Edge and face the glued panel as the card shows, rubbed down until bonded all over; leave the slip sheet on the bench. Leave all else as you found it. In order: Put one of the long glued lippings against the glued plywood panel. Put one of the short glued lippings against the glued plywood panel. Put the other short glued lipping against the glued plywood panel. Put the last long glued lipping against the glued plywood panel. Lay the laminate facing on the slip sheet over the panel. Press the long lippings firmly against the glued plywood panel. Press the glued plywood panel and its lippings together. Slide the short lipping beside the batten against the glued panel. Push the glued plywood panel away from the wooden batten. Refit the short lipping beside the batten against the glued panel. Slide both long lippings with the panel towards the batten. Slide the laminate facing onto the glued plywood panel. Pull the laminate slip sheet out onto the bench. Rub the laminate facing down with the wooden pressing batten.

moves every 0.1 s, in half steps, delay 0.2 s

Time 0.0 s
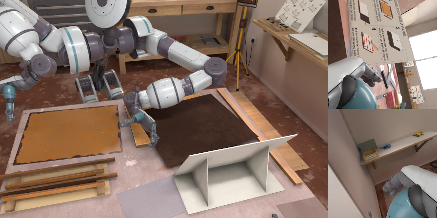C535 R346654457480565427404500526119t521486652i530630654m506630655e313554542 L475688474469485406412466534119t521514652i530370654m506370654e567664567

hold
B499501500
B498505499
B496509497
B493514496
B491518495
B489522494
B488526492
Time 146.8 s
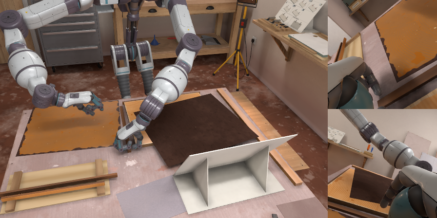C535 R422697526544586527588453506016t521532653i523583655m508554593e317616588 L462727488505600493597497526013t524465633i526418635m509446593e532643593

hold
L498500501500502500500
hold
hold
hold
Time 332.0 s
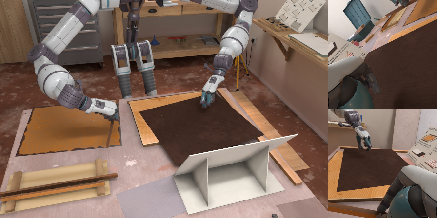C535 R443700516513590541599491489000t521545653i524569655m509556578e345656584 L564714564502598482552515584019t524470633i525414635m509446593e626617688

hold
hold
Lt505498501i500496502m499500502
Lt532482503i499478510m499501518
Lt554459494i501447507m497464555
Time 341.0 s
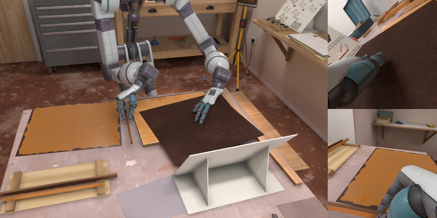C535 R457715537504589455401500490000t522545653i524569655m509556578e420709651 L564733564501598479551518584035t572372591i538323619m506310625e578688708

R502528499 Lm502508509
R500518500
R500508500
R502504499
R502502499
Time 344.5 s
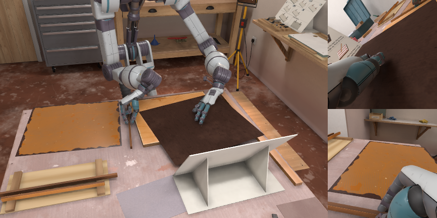C535 R459722540502589455400500496000t522545653i525569655m509556578e421709654 L565734564501598478551518584036t572372591i538322617m507309625e578688709

R500510500 Li500503502m501507507
R500500500 L500502500500500500500i500500499
L502502499i500500501m501507508
L502502499i500501503m501506507
Li499501503
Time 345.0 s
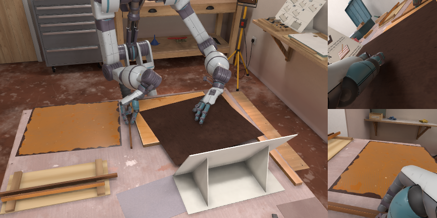C535 R459723540502589455400500496000t522545653i525569655m509556578e421709654 L565734564500597476551520584034t572372591i538323617m507312627e578688710

Li499502504m499505504
Li500500501
Rt501508498i501492498 Li500499500m499504503
Rt500502500i500498500 Li500498499m499504504
Rt500499500i500501500 Li500499500m499505505
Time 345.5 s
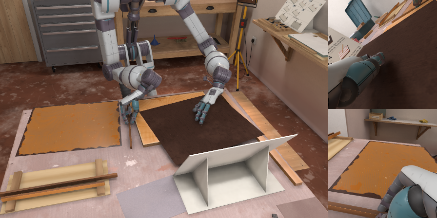C535 R459722540502589455400500496000t522545653i525570656m509556578e421709654 L565733564501597477551520584034t572372591i537323620m507312627e578688709

Li500500499
Rt500499499i500501499 Li500501500
hold
Rt500496500i499504500 Lm499505506
Rt500495500i499507500m500499505
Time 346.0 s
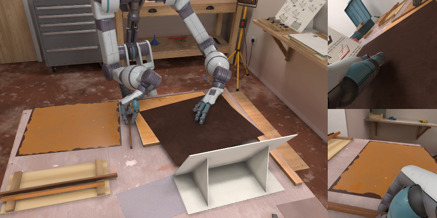C535 R459723540502589455400500496001t522543653i524571655m509556578e421709654 L565733564501597477551520584034t572372591i537323619m507312627e578688709

Rt500496500i499505500m500500506 Lm499504505
Rt500499500m500499505 Lm499502503
R500502500501500497500m500497506 Lm499502502
R497500499503498489500i500499500m500498506e481500494 L500506500m499502502
R495498498505494479500t499500501m500500503e466502496 L500508500505500497500m499502502
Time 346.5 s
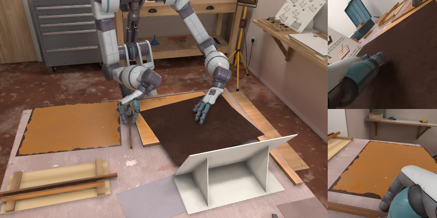C535 R459723540504590456400502496005t522540653i523577655m509553586e421709654 L565733564501597477551520584034t572372591i538323619m506311627e578688710

R490496498506488465500m500500503e459502508 L500508500507500496500i500501501
R487496500510486454500m500500503e466502525 L501512502509498495500i500501502m499502503
R486496499509484450500m500500503e474500532 L501514502511498494500
R487496498508484451500t500500499m500501502e454498520 L501516502511500494500
R489496497506486456500m500501502e424496502 L500516500511500494500
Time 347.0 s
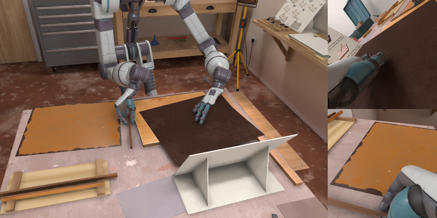C535 R458721540537586463407534487005t521539654i524576655m509553591e413709657 L565734565502598478551518584037t572372591i537321617m506308624e578688709

R492498498505488463500e417494490 L500516500m500506506
R502500499504492478500e442496488 Li501504505m500506507
R512500501503496489500e467498486
R519500501e481496485 Li502505506m501507508
R519502501e484496483 Lm501507507
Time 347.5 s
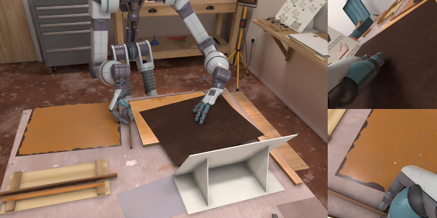C535 R459720541561573471421559482005t521539653i524576655m509554593e397708656 L565734565502598478551518584038t572372591i537320616m506307622e578688709

R515502499e484498483 Lm500507508
R515502499500500500500e483498482 Li501506507m500508509
R513500500e482496483
R509500500e483496484 Lm500509510
Re489498492 Li501507507
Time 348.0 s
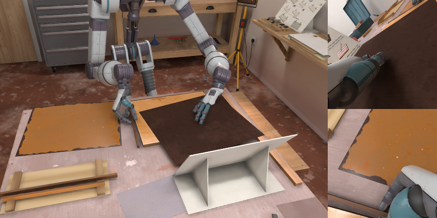C535 R463720542561573471421559482005t521539653i524576655m509554593e393707651 L565734564502597478551518584037t572372591i537321617m506308623e578688709

Li501507508m500510510
Li501508508m501510511
hold
R504500498 Li502507508
R510500502 Li502507508
R515500503 Lm501510510
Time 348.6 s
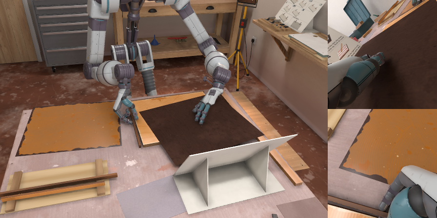C535 R463720542562573471421559482005t521539653i524576655m509554593e392707650 L565734564502597478551518584036t572372591i537322618m506310625e578688709

R518502504
R517502502 Li501508508m500510510
R517502502 Lm500510510
R515504503
R515504503i500495499 Lm501509510
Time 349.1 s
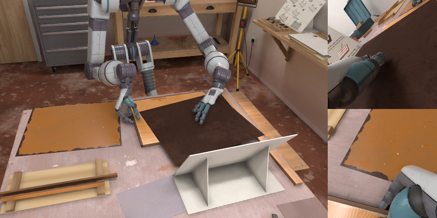C535 R466720542561574471421558482007t521539653i523580656m509554593e394707650 L565734564502597477551519584035t572372591i538323619m506311626e578688709

Li501507508
Ri500492498
Ri501491498
Ri501490498
R513506502i501489498 L502520504
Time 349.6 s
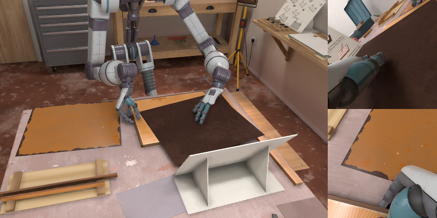C535 R466720542561574470421558482007t521539653i523580655m509554593e394708650 L565734564502597477551519584035t572372591i537323620m506310626e578688709

Ri501488497
Ri501487497
Li501507507
Ri501487497
Ri502486497
Ri502486497 Lm501509509
R513504502t500498501i502487497
R509504500e490498494 Li502506507
R506500499t500499500i501487496e480496488
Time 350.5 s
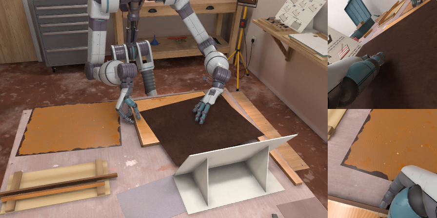C535 R466720542561574471421558482007t521539653i523579656m509554593e394708650 L565733564502597477551519584035t572372591i537323620m506311626e578688709

R501492497e484496488
R495480496
R495462496i501490497 Li502506506
R494450489498496501500i500494498 L500520504
R485450472490488507500i499506501 L492520506m501509509
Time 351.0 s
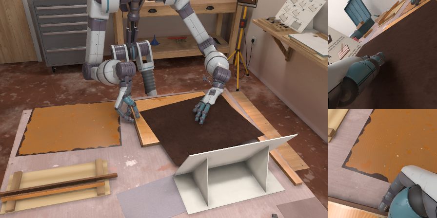C535 R465716542561573471421559482003t521538653i525568652m509554593e391707647 L565734564502597477551519584035t572372591i538323620m506310626e578688709

R474458451482478517500i498510503e447482442 L482518509512504493500
R458468425472468524500i498510502e411468432 L467518515512506493500
R447474408466458530500i499505501e392454433 L454518520514508492500
R443478401462454531500e383444442 L445518520514510492500m504508509
R441478398461454532500e382434449 L442518522512510493500
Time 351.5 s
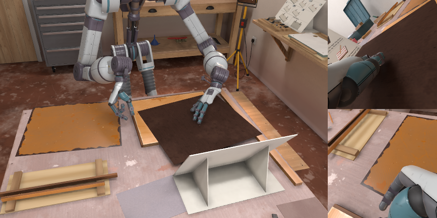C535 R456705527555578470420538452007t521538653i523578654m509554593e375700631 L560734566501597478552519583035t572372591i536323620m504311626e577689711

R441480398459452533500e384428457 L442520522512512493500i504506506
R441480398460452531500e391422461 L443518521514512492500m505508508
R438484397465454528500e401418462 L443518521514512492500i505505506m506508508
R435486392474458523500e413412456 L442518522511512492500
R434494388487462514500e426408442 L442518522511512492500m506507508
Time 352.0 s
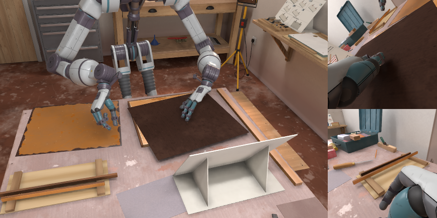C535 R438699496544582464449489415007t521538653i523578654m509554593e345680617 L544733571500597478557519580035t572372591i537323620m505311626e573691714

R431498383498466508500e440402430 L443518521514512492500i504505505
R427502380506470506500e455400420 L443518521514512492500i504504504m505507507
R427500380510472506500 L445516520511512492500
R431504387512474505500 L448518521511512492500i503505505m505507507
R433498391511476503500 L450516520511512492500
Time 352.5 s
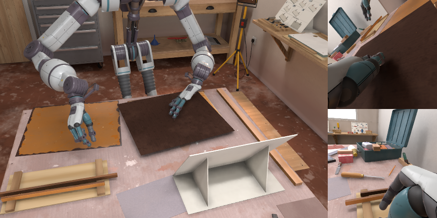C535 R421700466545587479478488403007t521538653i523578654m509554593e332654597 L529734576498597478562519576035t572372591i539322619m506311626e569693717

R435502394511476503500 L451516519511510492500m505507508
R435504394511476503500 L451516519511510492500i502506506
R441506398509478504500 L453516518511512492500
R450510406509480504500 L455516517511512492500
R462518420506482503500 L459516517511510492500i501505505
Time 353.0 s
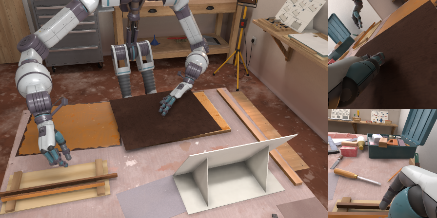C535 R405700441544590496499496400007t521538653i523578654m509554593e342643576 L518733580497597478566518573035t572372591i539323619m506310626e566694718

R478526437504488503500 L469516514511508492500m506507507
R492532459 L479516511
R501528477501500502500 Li501506506
R502520490
hold
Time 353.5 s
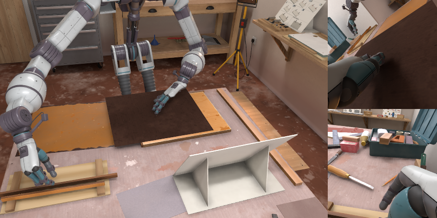C535 R399706426543590504509500400007t521538653i523578654m509554593e362643562 L512733582496598478568518571035t572372591i538323619m506310626e563695718

R502506499 Li501505506
hold
Lm506507507
hold
hold
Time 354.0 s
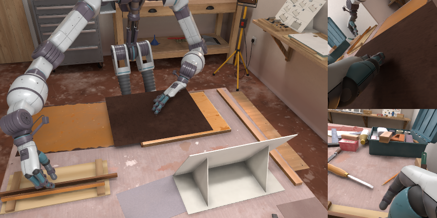C535 R400707426542591504508500400007t521538653i523578654m509554593e363643561 L512733582496598479567518571035t572372591i538323620m506311626e563695718

R499504498 Li500505506
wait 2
Li501505505
Li501504504
hold
R499504498 Li501505505
R498506496
R496512493 Lm506507507
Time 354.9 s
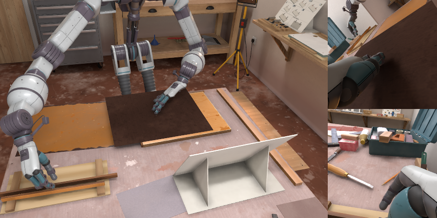C535 R399707426542591504508500400007t521538653i523578654m509554593e363643561 L512733582496598479568518571035t572372591i538323619m506311626e564695718

R495518491 Li501504505
R495520491
R495520491 Lm507507508
R496516493
R497510495 L497516504
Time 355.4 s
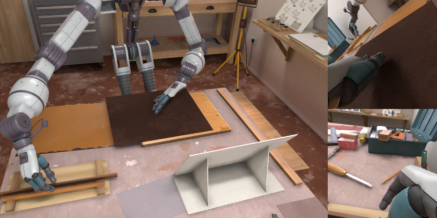C535 R398711424542591504509500400007t521538653i523578654m509554593e368643559 L512733582496598479568518571035t572372591i538322619m506310625e564695718

hold
R499504498500498500500
hold
hold
hold
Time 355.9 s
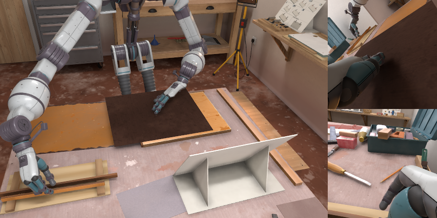C535 R398712423542590504509500400007t521538653i523578654m509554593e370643558 L512733582496598479568518571035t572372591i538322619m506310625e564695718

R500504500
R499506498
R501506497
R502506499
R500506500
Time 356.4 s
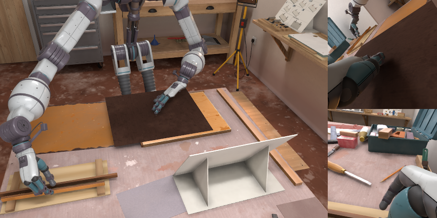C535 R398713423542591504509500400007t521538653i523578654m509554593e371643557 L512733582496598478568518571035t572372591i538322619m506310625e564695718

R497506499 Li500505505
R499506498
R500506500 Lm506508509
R500506500
R499506498
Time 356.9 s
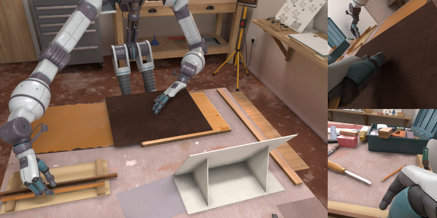C535 R398714423542590504509500400007t521538653i523578654m509554593e371643557 L512733582496598478568518571035t572372591i538323619m506310626e564695718

R499506498 Lm506508508
R499506498
R500506500
R502506499 Li501505505
R499506498
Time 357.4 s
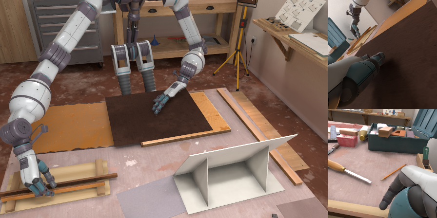C535 R398715423542591504509500400007t521538653i523578654m509554593e372643557 L512733582496598478568518571035t572372591i537323619m506310626e564695718

R499506498
R500508500
R502508499
R502506499 Li501505506
R502504499
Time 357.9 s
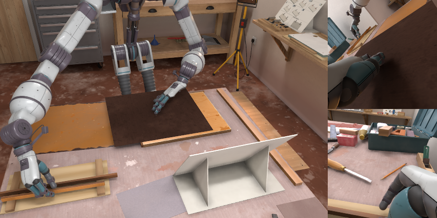C535 R398717423542591504509500400007t521538653i523578654m509554593e373643557 L512733582496598478568518571035t572372591i538323619m506310626e563695718

R500506500t500499501
R500508500
hold
R501506497 Lm506508507
hold
